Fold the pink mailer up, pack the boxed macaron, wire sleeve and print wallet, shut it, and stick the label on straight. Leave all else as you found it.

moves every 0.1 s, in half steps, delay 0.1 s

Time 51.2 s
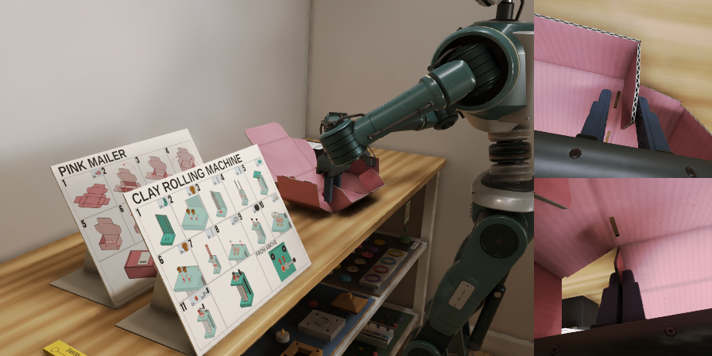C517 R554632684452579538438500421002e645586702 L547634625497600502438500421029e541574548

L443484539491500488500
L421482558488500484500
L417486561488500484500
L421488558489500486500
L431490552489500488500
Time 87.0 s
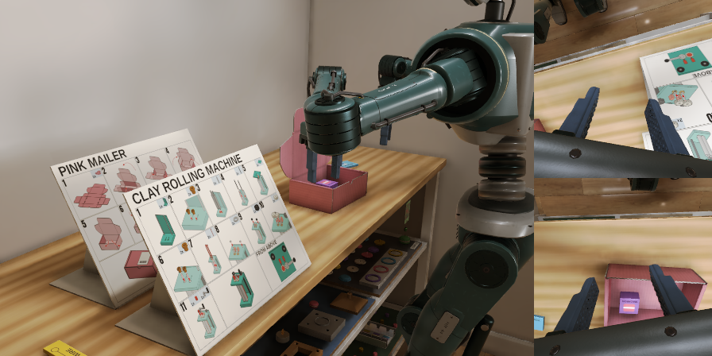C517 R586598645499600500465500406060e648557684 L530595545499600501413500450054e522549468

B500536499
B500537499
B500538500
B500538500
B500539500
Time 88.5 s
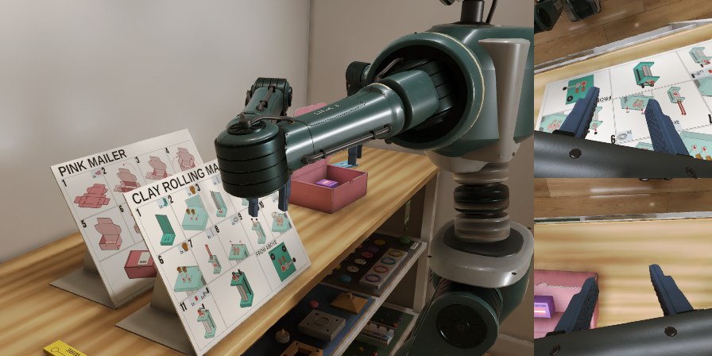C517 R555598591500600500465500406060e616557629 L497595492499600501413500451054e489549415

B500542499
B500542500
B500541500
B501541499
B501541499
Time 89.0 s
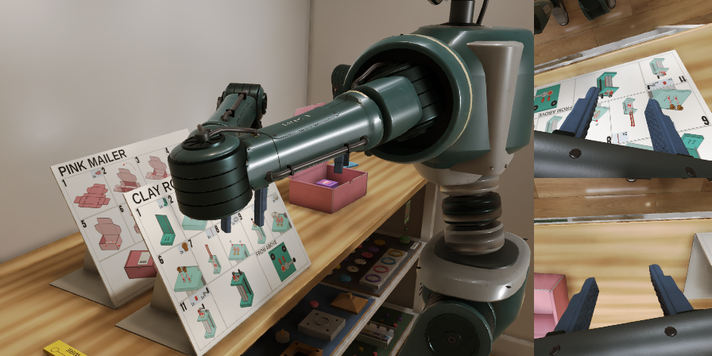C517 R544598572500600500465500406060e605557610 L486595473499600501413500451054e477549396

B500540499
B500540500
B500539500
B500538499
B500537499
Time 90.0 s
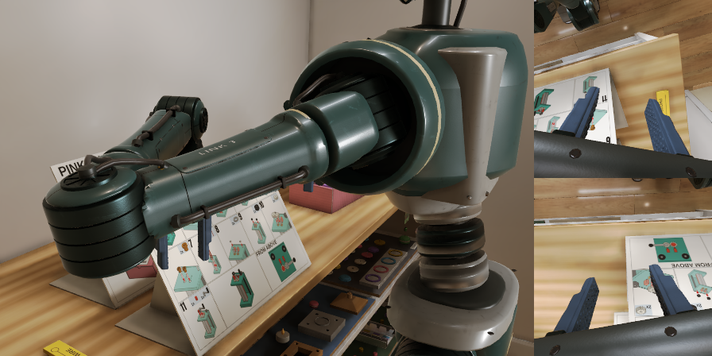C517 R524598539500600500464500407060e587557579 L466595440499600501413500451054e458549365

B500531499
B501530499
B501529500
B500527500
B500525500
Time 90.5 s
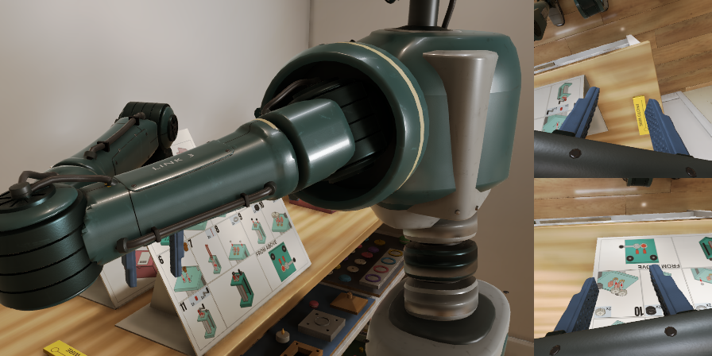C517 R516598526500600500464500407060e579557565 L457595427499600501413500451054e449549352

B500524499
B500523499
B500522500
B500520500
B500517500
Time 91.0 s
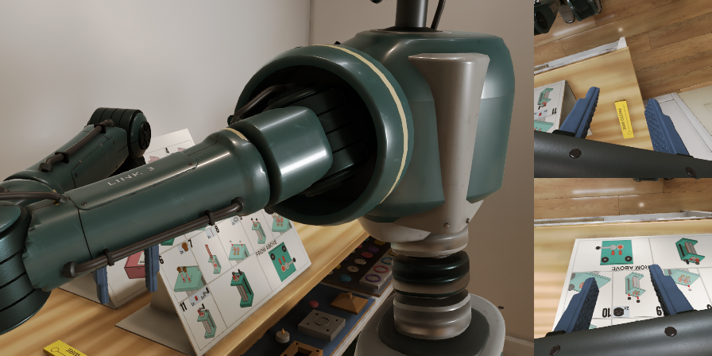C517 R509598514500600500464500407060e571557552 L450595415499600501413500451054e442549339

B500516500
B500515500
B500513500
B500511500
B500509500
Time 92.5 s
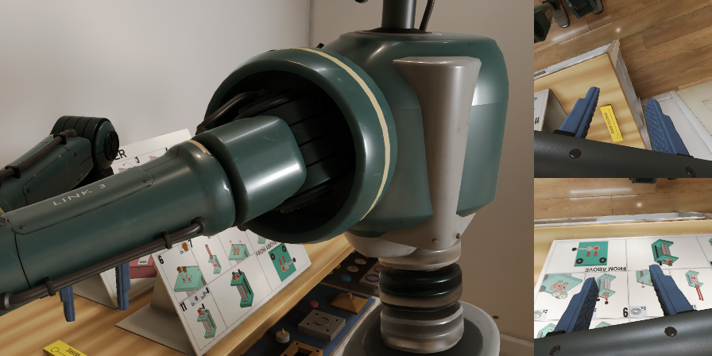C517 R503598505499600500464500407060e566557544 L443597409499600501405500469054e435551334

L471534550498584500500
L469534553500588500500
L469536553500590500500
L467536553500592500500
L467534553500590500500e485508549
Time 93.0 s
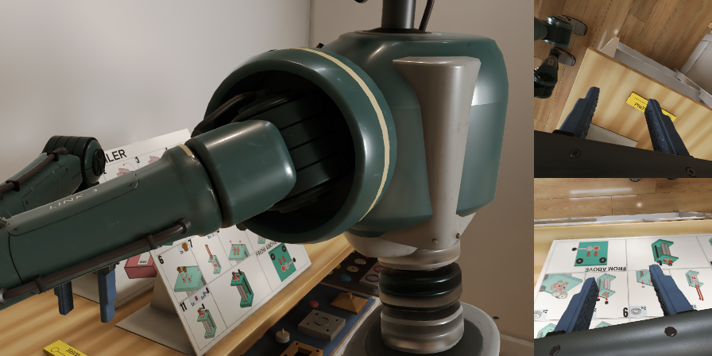C517 R503598505500600500464500407060e566557544 L435607423500600500411500546054e430556347

L469534553500590500500e485504549
L469534553500590502500e487504550
L469536553500590500500
L469536553500590500500
L469536553502590500500
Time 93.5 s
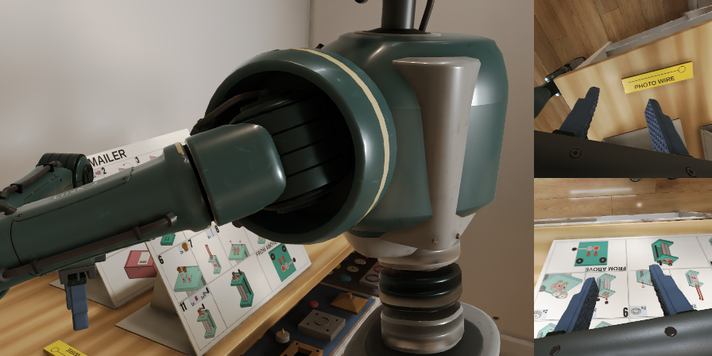C517 R503598505499600500464500407060e566557544 L427616437500600500472500596054e427558361

L467534553502592500500
L469534551502590500500
L469534551500588500500
L475528541500574502500
L483520531502554501500
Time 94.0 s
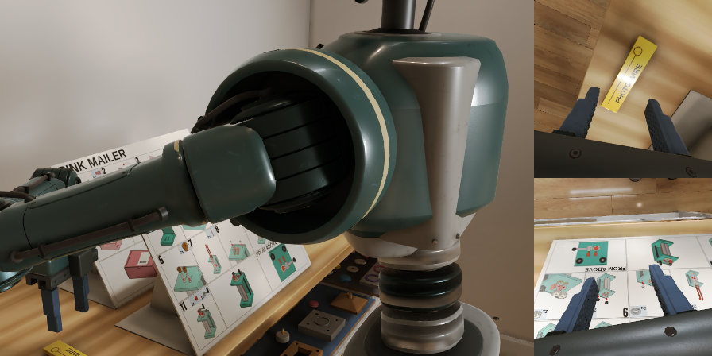C517 R503598505500600500464500407060e566557544 L419625449501600499543500590054e427559373

L492510516502528500500
L497504505500510500500
hold
hold
L508534490500500500497
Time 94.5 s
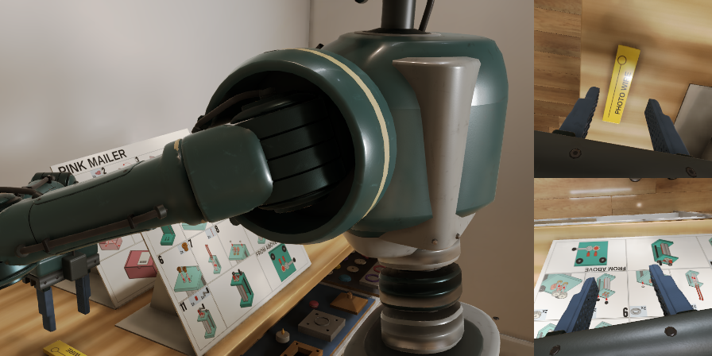C517 R503598505500600500464500407060e566557544 L418626452500600500559500581054e427560378

L516568482e509524487
L516578482500502500497e510528491
L508562492502500501500e510524498
L505542497502500501497
L502524500
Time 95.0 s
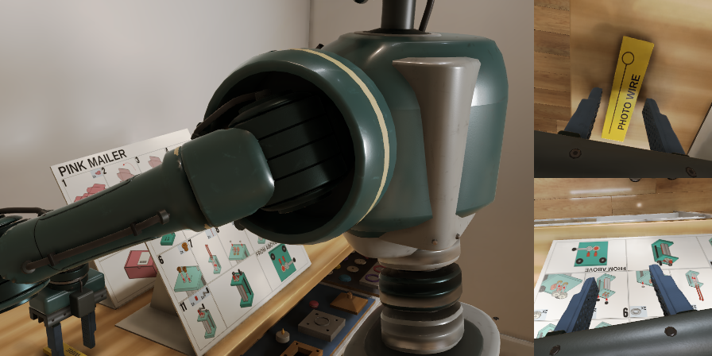C517 R503598505500600500464500407060e566557544 L420642449500600500559500580046e429565376

L500512500500500500497
L500504500
L500500500500500500497
L500500500
L500500500500500500497
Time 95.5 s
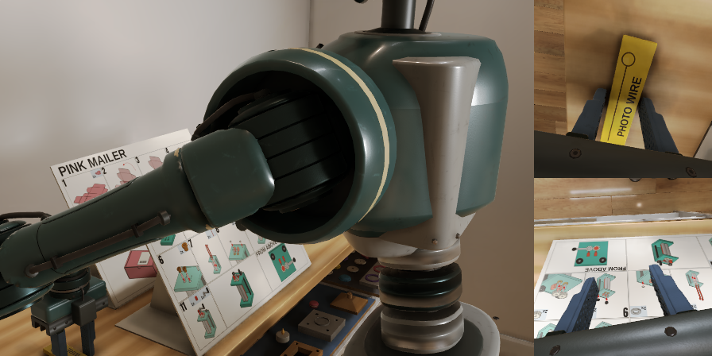C517 R503598505500600500464500407060e566557544 L421644449500600501560500580040e430566377

L500502500
L500502500500500500497
L500500500
L500500500500500500497
hold
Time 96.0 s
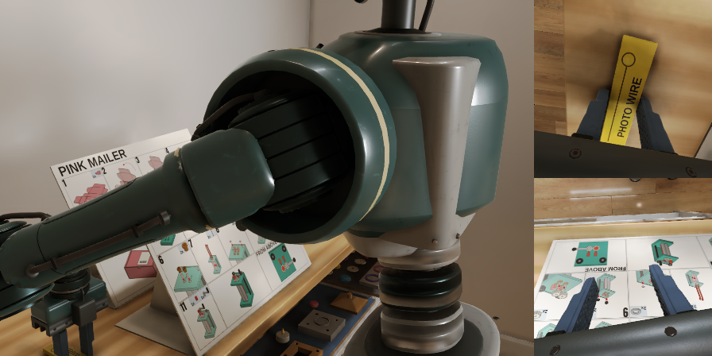C517 R503598505500600500464500407060e566557544 L421644449500600501560500580032e430567377

hold
L500500500500500500497
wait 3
L500478500
L503454497500496500500
L519432485500470500500
L540422470500440500500
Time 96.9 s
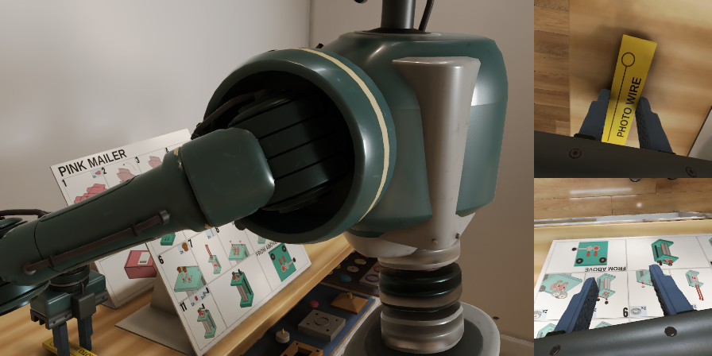C517 R503598505500600500464500407060e566557544 L421639448500600501559500581031e429565375

L548416462500426500500
L550414461498424500500
L550416461498424499500
L550416461500424498500
L550414461500422500500e496474468
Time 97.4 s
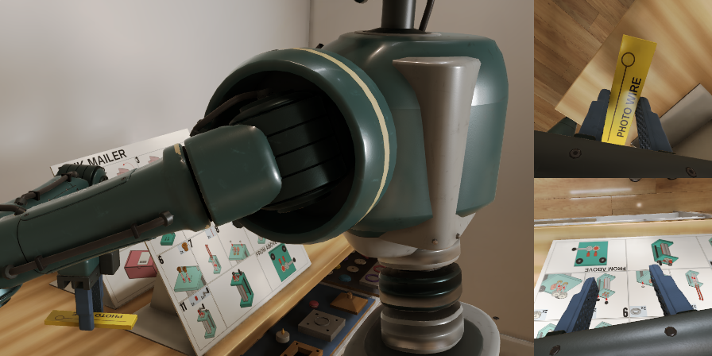C517 R503598505500600500464500407060e566557544 L434616438499600501494499600031e428558362

L552414461498422500500e494470475
L552414461498424499500
L548418462500426498500
L540432468500438498500
L529450477500454498500e497474495
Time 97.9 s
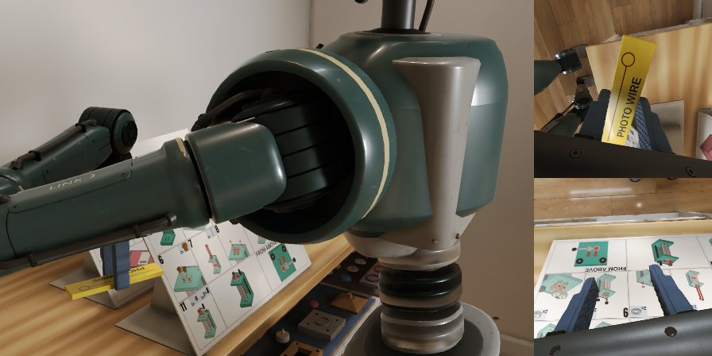C517 R503598505500600500464500407060e566557544 L447594428499600501433499574031e427552356

L516474490498476499500e496482499
L505492497e498492500
Le498496500
hold
hold
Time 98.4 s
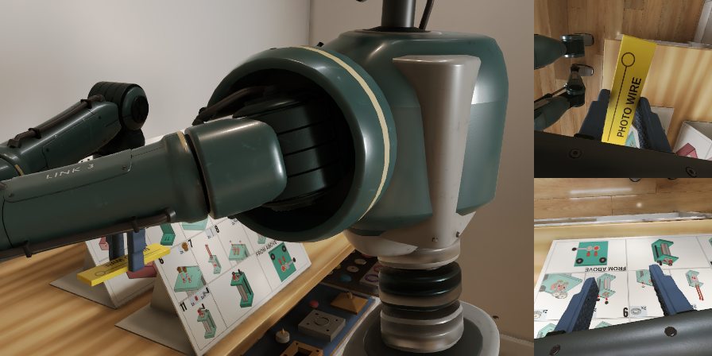C517 R503598505500600500464500407060e566557544 L450589426499600500422500563031e426549356

hold
B500499500
B500498500
B500496500
B500494500
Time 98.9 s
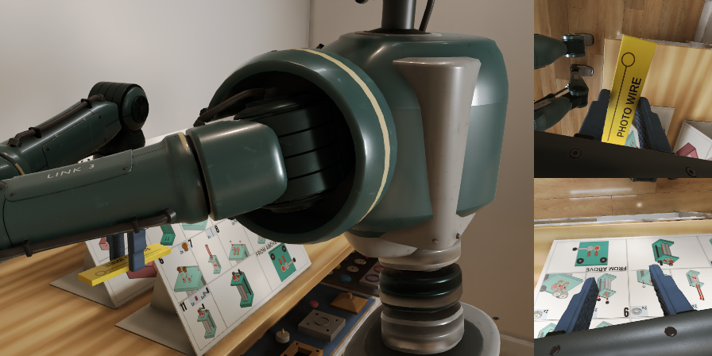C517 R504598505500600500464500407060e567557545 L450589426500600500423500563031e426549357

B500492500
B500490500
B500488500
B500487501
B500485501
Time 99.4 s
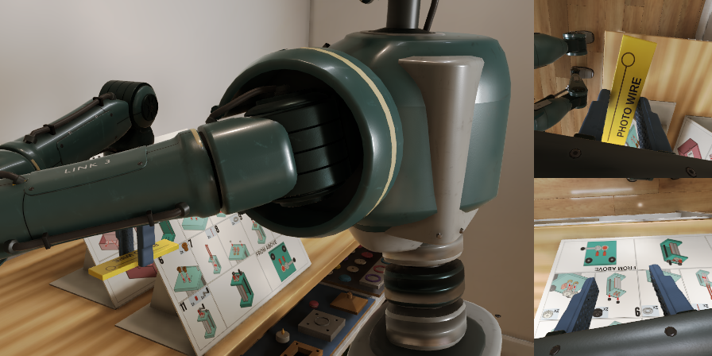C517 R506598510500600500464500407060e569557549 L453589431500600500422500563031e429549361

B500484500
B500482500
B499480500
B499478501
B500477501
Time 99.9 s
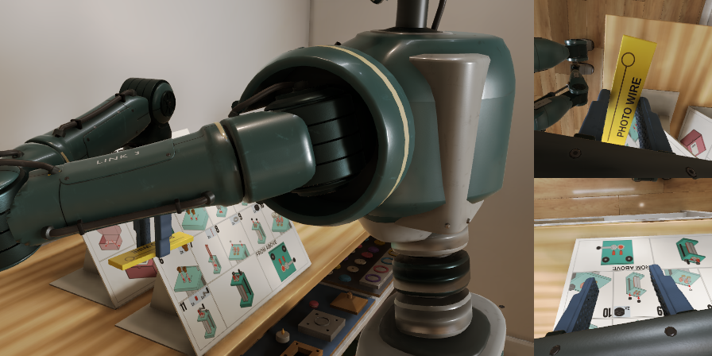C517 R511598517500600500464500407060e573557556 L457589438500600500422500563031e433549367

B500476500
B500475500
B500473501
B500471501
B499470500
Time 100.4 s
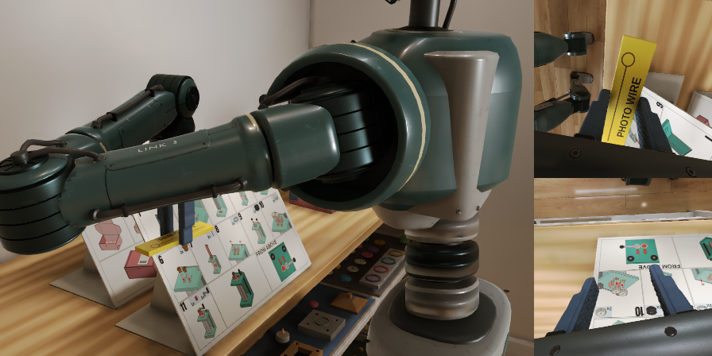C517 R518598528500600500464500407060e580557567 L464589449500600500422500563031e440549378

B499469500
B500468501
B500466501
B500465501
B500465501
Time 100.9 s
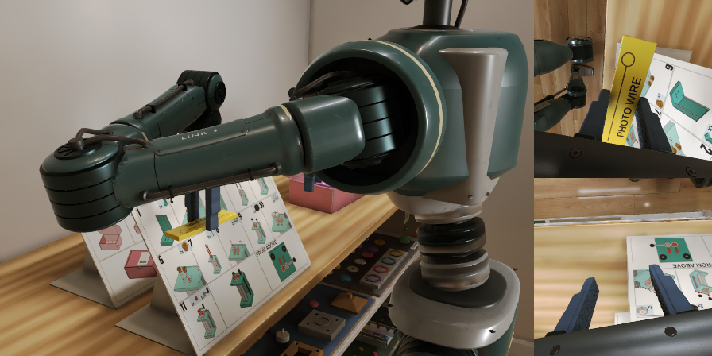C517 R527598545500600500464500407060e590557584 L474589466500600500422500563031e451549395

B500464501
B499463500
B499461500
B499460501
B500460501
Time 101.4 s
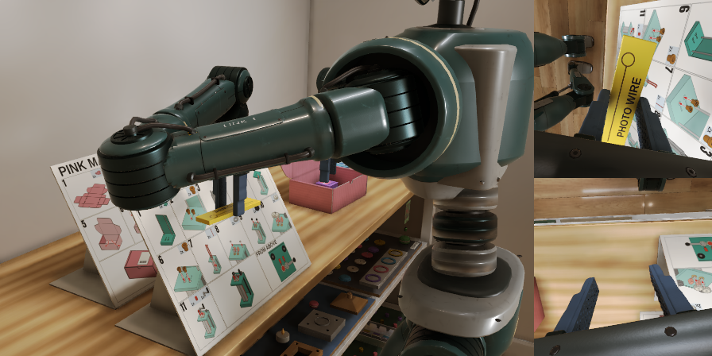C517 R538598561499600500465500406060e600557601 L485589482500600500422500563031e462549412

B500460501
B500460501
B500459501
B500458501
B499458501
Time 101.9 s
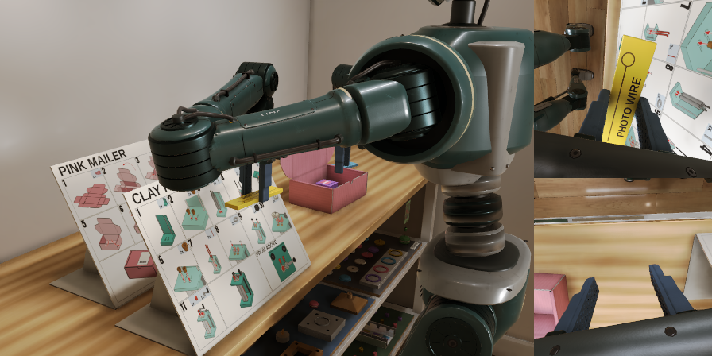C517 R548598580500600500465500406060e611557620 L496589500500600500422500562031e473549430

B499458501
B499458501
B500458501
B500458501
B500458500
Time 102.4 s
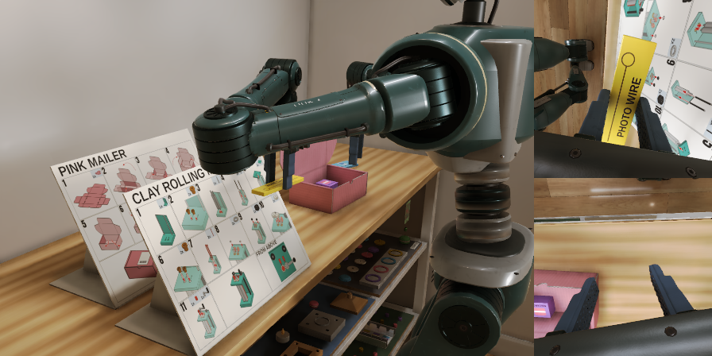C517 R559598597500600500465500406060e620557635 L506589517500600500422500562031e482549445

B499458500
B499458501
B500458501
B500459501
B500460501
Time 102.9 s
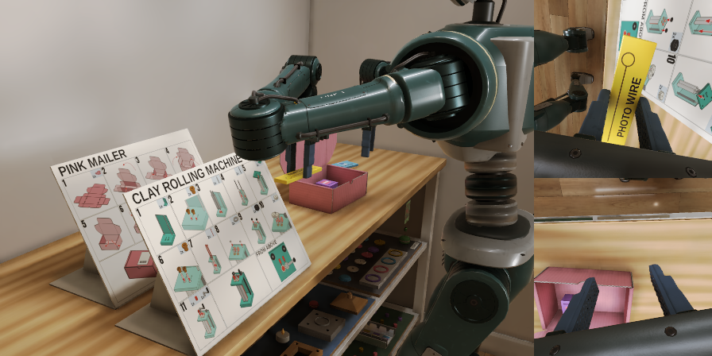C517 R570598616499600500465500406060e631557655 L518589536500600500421500562031e494549464

B499460501
B500461501
B500461501
B500462501
B499463500
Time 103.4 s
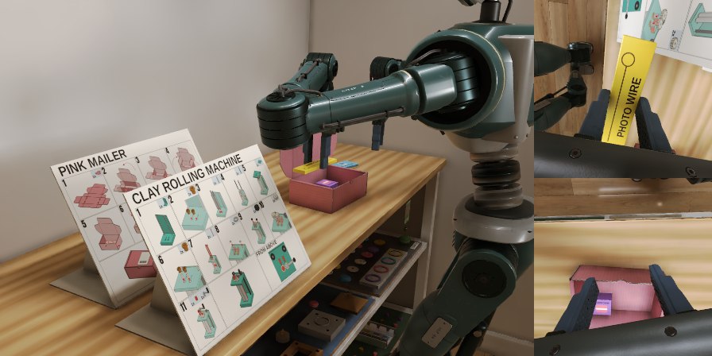C517 R581598636500600500466500406060e643557676 L529589556500600499421500561031e507549485

B499464500
B500465501
B500466501
B500467501
B499468501
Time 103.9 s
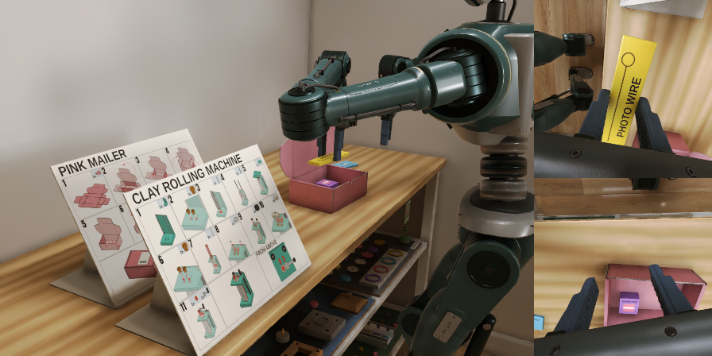C517 R590598651500600500466500406060e652557692 L538589571500600500421500561031e517549501

B500469501
B500470500
B500471500
B499473500
B499475501
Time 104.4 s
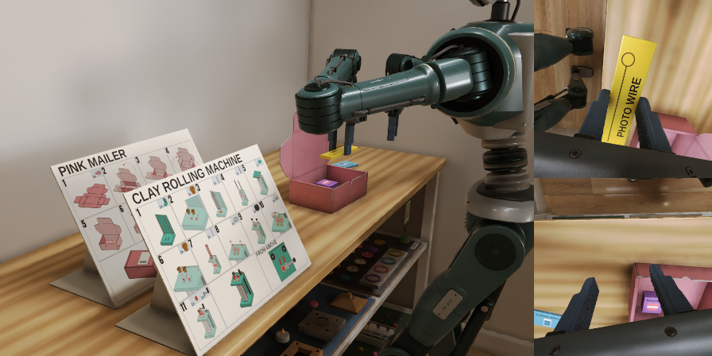C517 R598598665500600500466500406060e660557706 L546589585500600499421500561031e525549514

B500476501
B500478501
B500479500
B500481500
B500482500
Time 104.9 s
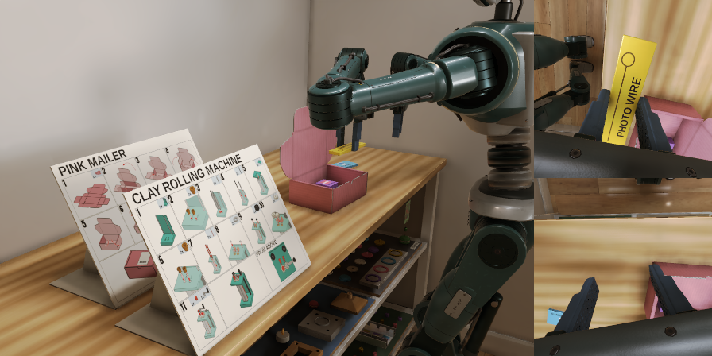C517 R603598674500600500466500406060e664557714 L552589594500600500421500561031e530549522

B500484500
B500486500
B500487501
B500489501
B500491500
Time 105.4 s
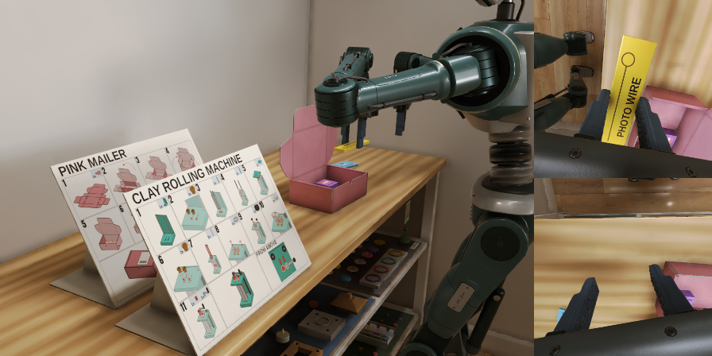C517 R607598681500600500467500406060e669557722 L556589601500600500421500561031e534549530

B500493500
B500494500
B500496500
hold
hold
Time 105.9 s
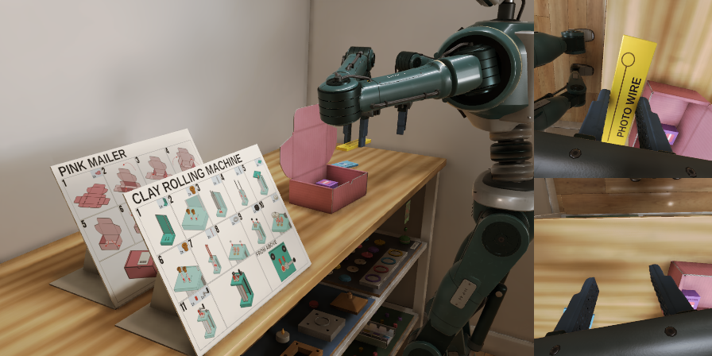C517 R609598684499600500467500406060e670557725 L557589603500600499421500561031e536549532

hold
R488512529500488500520 L496520529
R471526559500474500500 L491542563
R460538584500462500500 L486558589
R456542593500456500500 L484566599
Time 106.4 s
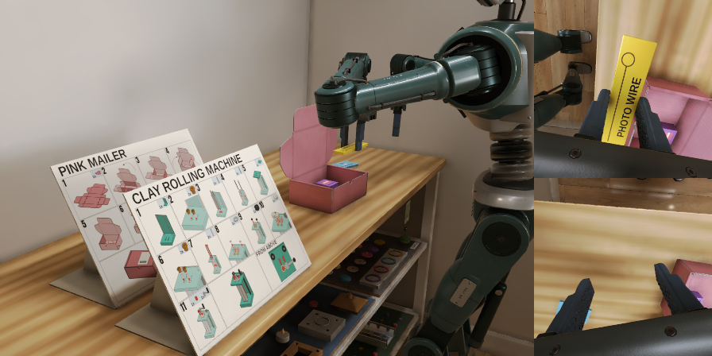C517 R603603693500600499482499402080e672556724 L555596614500600499421500561031e535553543

R453542600502454500500 L483568606502500500500
R453542600502454500500 L483570606
R451544600502454500500 L484570608
R453544600500454502500 L483568604
R453544600500454502500 L487556584
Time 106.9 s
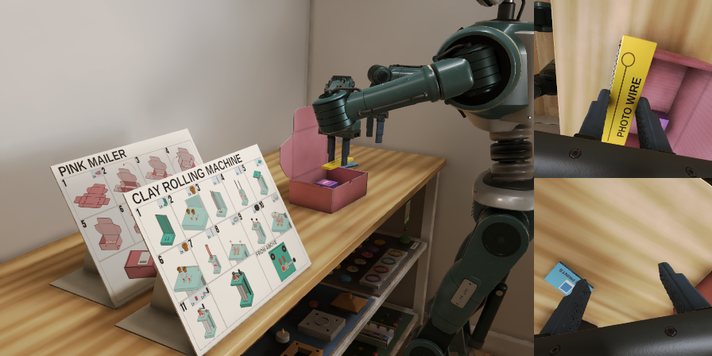C517 R591615720500600499524499403080e666559724 L551614641500600499421501561031e539561567

R453542600502454502500 L490540561
R451542598502454500500 L495520534
R452540594502456500500
R461534576502464502500
R471524555502474502500
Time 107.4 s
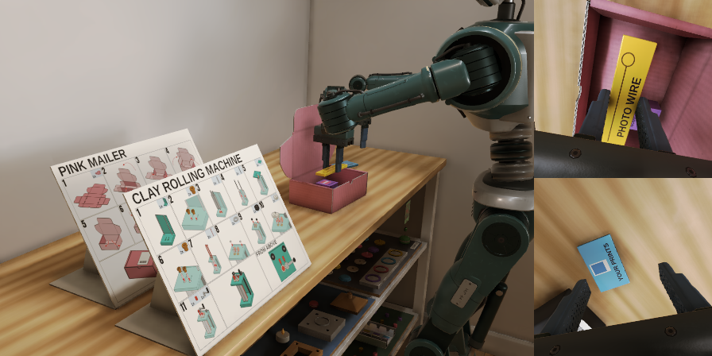C517 R580626744500600499559499419080e650562721 L550620650500600500421500561031e541563575

R484512530500486502500 L500500500
hold
hold
R500498500502500500500
hold
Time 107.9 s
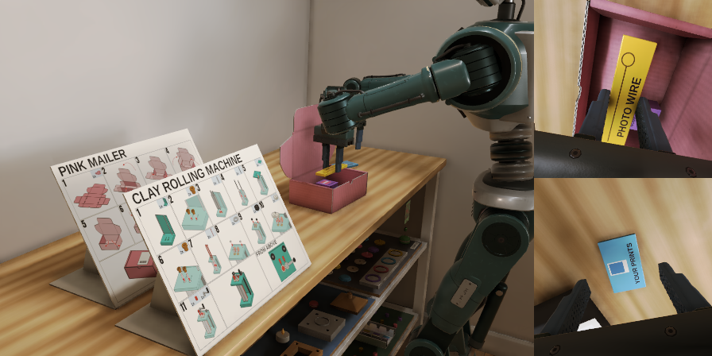C517 R578627748500600499564500423080e647562720 L550620650500600500421500561031e542563575

R498506498500500500497 L498506500
R488536492500498500496 L498536500
R481568488502498500500 L498570502
R483576489502498500497 L498592500500498498500
R491562496502500500500 L500590500e520532506
